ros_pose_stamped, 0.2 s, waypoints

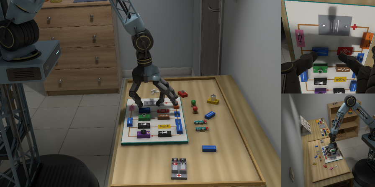R 605 -143 70, 6 0 -100, 100 -6 6, 54, tips 0 -40 176, 30 112 166, 0 37 178, -30 109 168. Base. Camera 578 -1379 708, -1 90 -43, 100 -2 -6
pose: {position: {x: 0.6051, y: -0.1434, z: 0.0696}, orientation: {x: 0.727, y: 0.686, z: 0.020, w: 0.019}}
gripper: {position: 0.0540}
thumb: {thumb_x: 0.0000, thumb_y: -0.0399, thumb_z: 0.1756}
index: {index_x: 0.0303, index_y: 0.1124, index_z: 0.1662}
middle: {middle_x: 0.0000, middle_y: 0.0373, middle_z: 0.1779}
ring: {ring_x: -0.0303, ring_y: 0.1094, ring_z: 0.1677}
base: {forward: 0.0000, left: 0.0000, turn_left: 0.000}

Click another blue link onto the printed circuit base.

pose: {position: {x: 0.6202, y: -0.1437, z: 0.0672}, orientation: {x: 0.727, y: 0.686, z: 0.022, w: 0.024}}
gripper: {position: 0.0549}
thumb: {thumb_x: 0.0000, thumb_y: -0.0410, thumb_z: 0.1757}
index: {index_x: 0.0303, index_y: 0.1227, index_z: 0.1589}
middle: {middle_x: 0.0000, middle_y: 0.0376, middle_z: 0.1778}
ring: {ring_x: -0.0303, ring_y: 0.1199, ring_z: 0.1607}
